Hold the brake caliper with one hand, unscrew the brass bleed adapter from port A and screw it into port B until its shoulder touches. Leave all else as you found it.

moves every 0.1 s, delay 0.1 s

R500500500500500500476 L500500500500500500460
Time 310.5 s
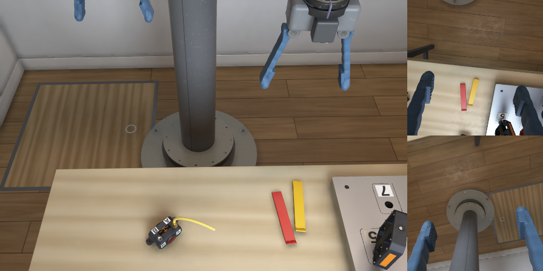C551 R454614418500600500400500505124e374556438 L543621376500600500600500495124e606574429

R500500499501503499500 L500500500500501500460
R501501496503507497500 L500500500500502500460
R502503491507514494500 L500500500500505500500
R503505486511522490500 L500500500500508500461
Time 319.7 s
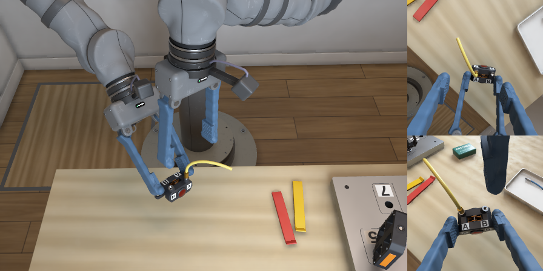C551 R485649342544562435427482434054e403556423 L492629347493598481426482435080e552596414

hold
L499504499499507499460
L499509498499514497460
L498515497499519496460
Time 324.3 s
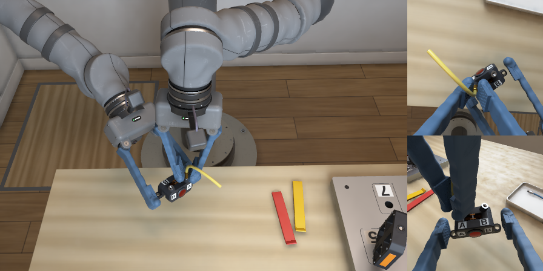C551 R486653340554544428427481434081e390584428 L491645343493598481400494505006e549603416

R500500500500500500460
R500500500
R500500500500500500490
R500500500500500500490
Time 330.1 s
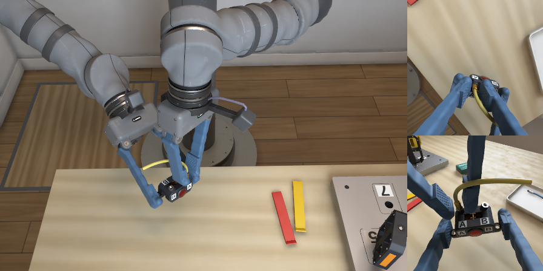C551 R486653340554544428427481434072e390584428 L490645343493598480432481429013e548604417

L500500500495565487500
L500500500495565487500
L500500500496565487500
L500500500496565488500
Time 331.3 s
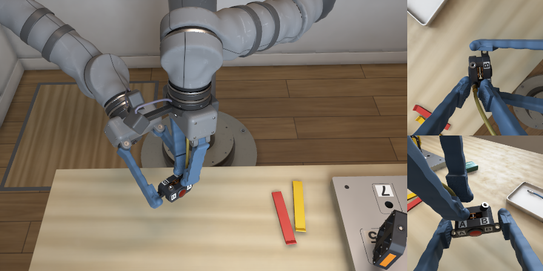C551 R486653340554544428427481434072e390584428 L490645343493598481452513587013e549602416

hold
hold
hold
hold
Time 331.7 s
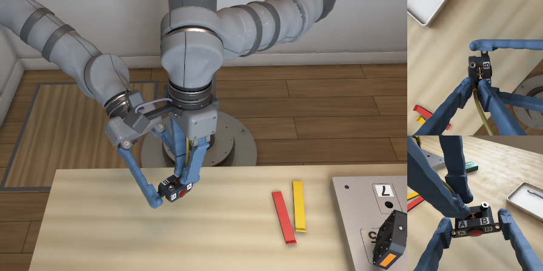C551 R486653340554544428427481434072e390584428 L490645343493598481452513587006e549602416

hold
hold
hold
L500500500501478504500
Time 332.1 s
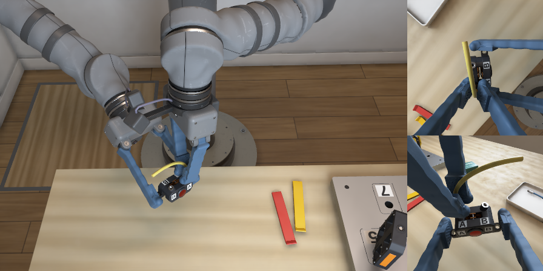C551 R486653340554544428427481434072e390584428 L490645343493598482452513587006e549602416

L500500500503456508500
L500500500504440511500e497504502
L500500500505436512500
L500500500505435512500
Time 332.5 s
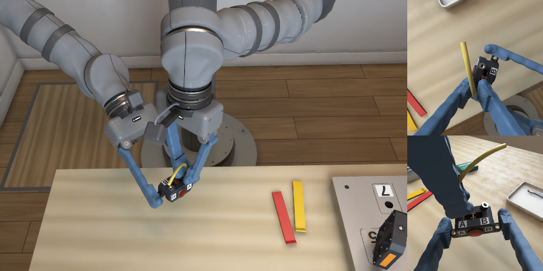C551 R486653340554544428427481434072e390584428 L490645343493598481416504554006e549602416

L500500501505435512500
L500500501505435512500
L500500501505435512500
R500500500500500500500 L500500500505435512500
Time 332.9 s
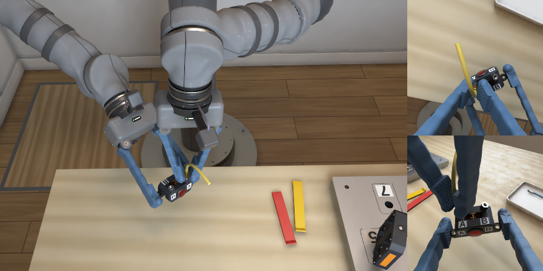C551 R486653340554544428427481434072e390584428 L491645343493598481403489479006e548603416

L500500500505435512500
L500500500505435512500
L500500500505434512500
L499500500505434513500
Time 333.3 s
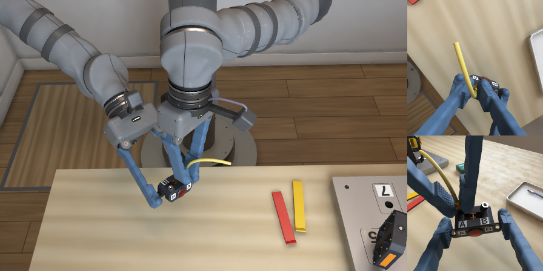C551 R486653340554544428427481434072e390584428 L491645343493598481448480417006e548604416

L499500500505435513500
R501499500 L499500500505435513500
L500500500506435512500
L500500500506435512500e494503502
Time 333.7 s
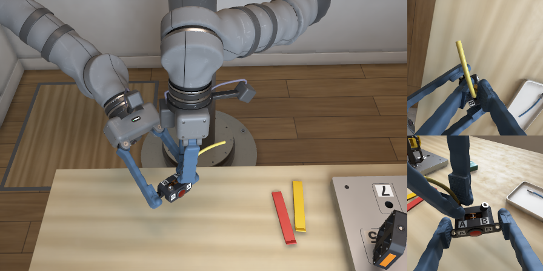C551 R486653340554544428427481434072e390584428 L491645343493598481526484405006e547604417

L499500500506435513500
L499500500505435513500
L499500500505435512500
R501500501 L500500500505435512500
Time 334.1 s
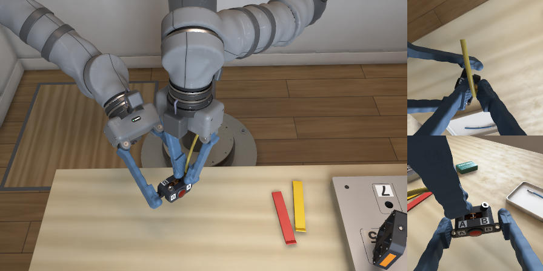C551 R486653340554544428427481434072e390584428 L491645343492598482587498451006e546605417

L500500500505435512500
L500500500505435513500
L500500500505434513500
L499500500505434513500
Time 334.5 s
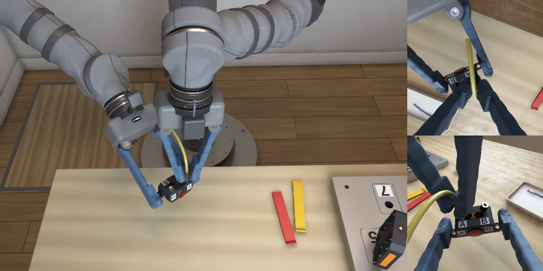C551 R486653340554544428427481434072e390584428 L491645343492598482596513526006e545606418

L500500500505435512500
L500500500505435512500
L500500500505439511510
L500500500503456508507
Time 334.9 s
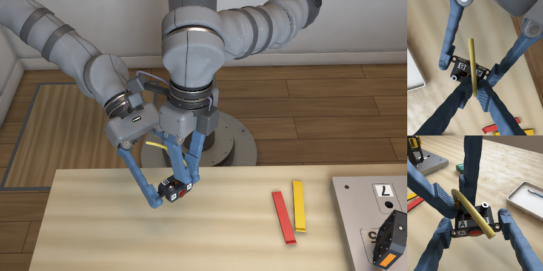C551 R486653340554544428427482434072e390584428 L490645343492598481546520586006e544608418

hold
hold
hold
hold
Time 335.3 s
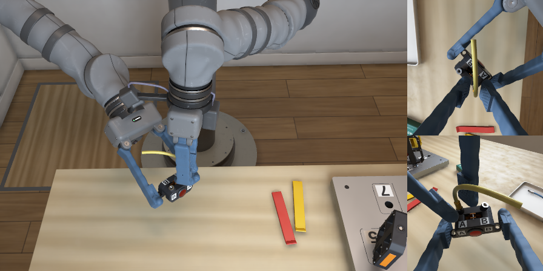C551 R486653340554544428427481434072e390584428 L490645343492598481518520596013e543609419

L500500500500504499500
L500500500499522496500
L500500500497542492500
L500500500496558489500
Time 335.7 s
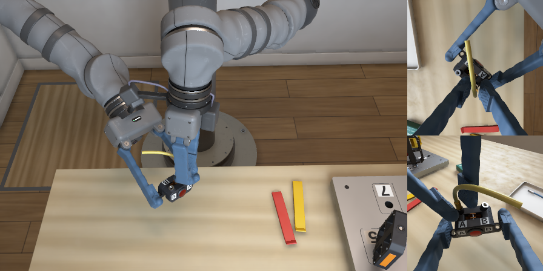C551 R486653340554544428427481434072e390584428 L490645343492598481532520593013e543608419

L500500500495564488500
L500500500495565488500
L501500500495565488500
L500500500495565488500
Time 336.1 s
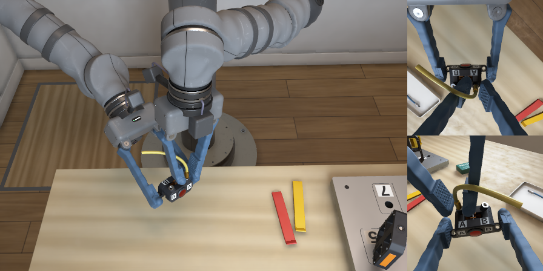C551 R486653340554544428427481434072e390584428 L490645343492598481588515544013e544607418

L500500500496565488500
L500500500496565488500
L501500500495565487500
L500500500495565488500
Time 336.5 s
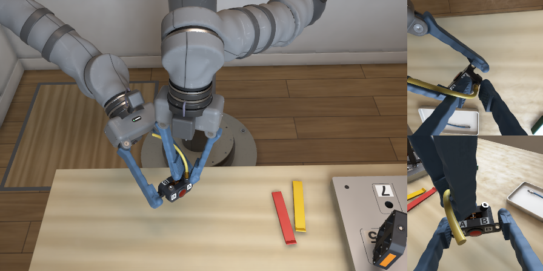C551 R486653340554544428427481434072e390584428 L490645343492598482595502468013e546605417

L500500500495565488500
L500500500495565488500
L500500500495566488500
L500500500495566488500
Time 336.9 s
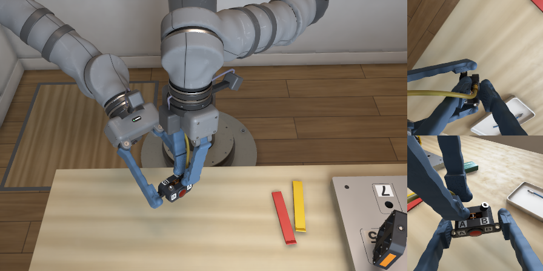C551 R486653340554544428427481434072e390584428 L491645343493598482544487411013e547604417

L500500500495565487500
L500500500495565487500
L500500500495565488500
L500500500495565488500
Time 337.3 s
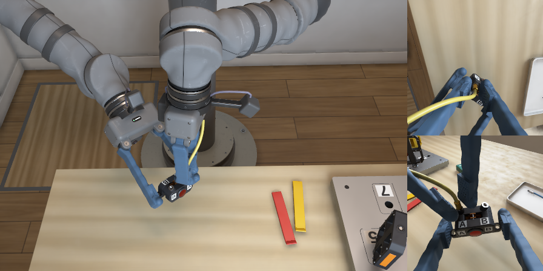C551 R486653340554544428427481434072e390584428 L490645343493598482466481408013e547604416

L500500500495565488500
L499500500495565488500
L500500500495565488500
L500500500495565488500
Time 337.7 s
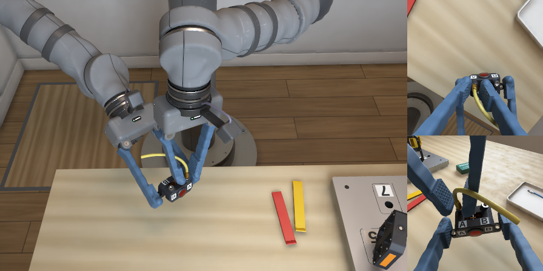C551 R486653340554544428427481434072e390584428 L490645343493598481409486461013e548603416

L501500500495566488500
L500500500495566488500
L500500500495565488500
L500500500495565488500
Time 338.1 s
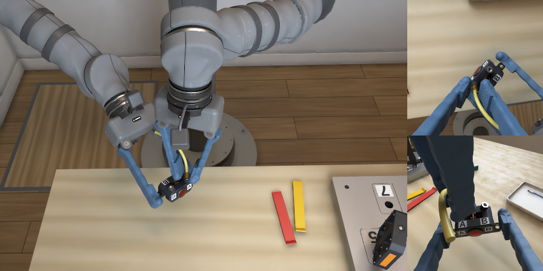C551 R486653340554544428427481434072e390584428 L491645343493598481407500538013e549602416

L500500500495561488500
L500500500497544492500
L500500500498523496500
hold
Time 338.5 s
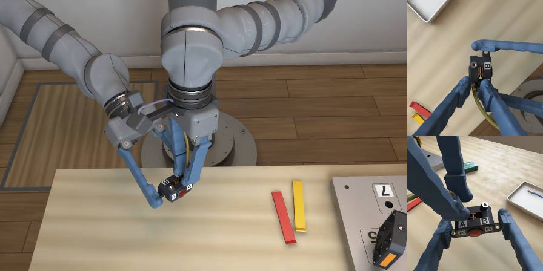C551 R486653340554544428427481434072e390584428 L490645343492598481450513586013e550602416

L500500500500501500487
hold
hold
hold
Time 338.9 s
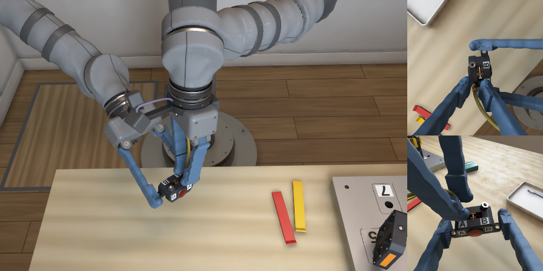C551 R486653340554544428427481434072e390584428 L490645343492598481452513587011e550602416

hold
hold
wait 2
L500500500501478504500
L500500500503456508500e497503501
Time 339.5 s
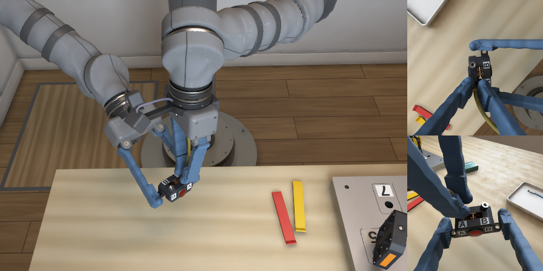C551 R486653340554544428427481434072e390584428 L490645343492598481452513587006e550602416

L500500500505440511500
L500500500505436512500
L500500500505435512500
L500500500505435512500
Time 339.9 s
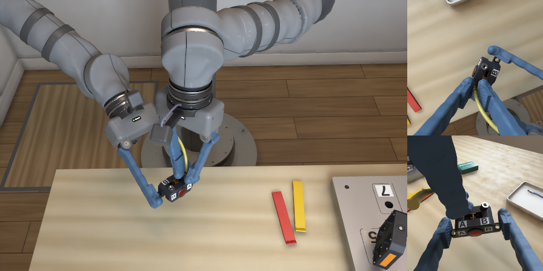C551 R486653340554544428427481434072e390584428 L490645343492598481411502545006e549603416

L500500500505435512500
L500500500505435513500
L500500501505435513500
L500500501505435513500
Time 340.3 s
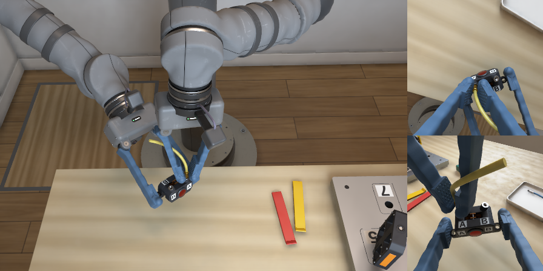C551 R486653340554544428427481434072e390584428 L491645343493598481406487469006e548603416

L500500501506435512500
L499500500506435512500
L499500500506435512500e494503501
L499499500505435513500
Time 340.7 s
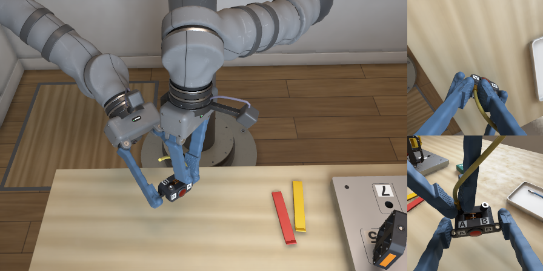C551 R486653340554544428427481434072e390584428 L491645343493598481458480412006e548604416

L500500500505435513500
L500499500505435513500
L500500500506435513500
L499500500506435513500
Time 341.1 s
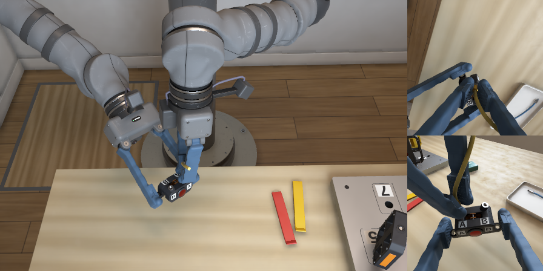C551 R486653340554544428427481434072e390584428 L491645343492598481535485408006e547605417

L499500500506435513500
L500500500505435512500
L500500500505435512500
L500500500505435513500
